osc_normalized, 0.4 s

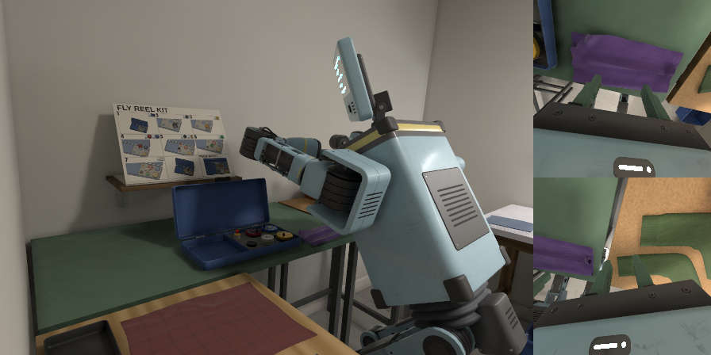R 448 -231 143, 0 -1 -100, 47 -88 0, 36. L 337 -25 92, 0 -1 -100, 0 -100 1, 70. Base. Camera -409 909 432, 75 -64 -18, -64 -77 5

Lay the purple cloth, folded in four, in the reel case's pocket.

[0.000, 0.000, 0.000, 0.000, 0.000, 0.000, 0.35, -0.030, -0.036, -0.376, 0.004, 0.000, 0.051, -0.27, 0.000, 0.000, 0.000]
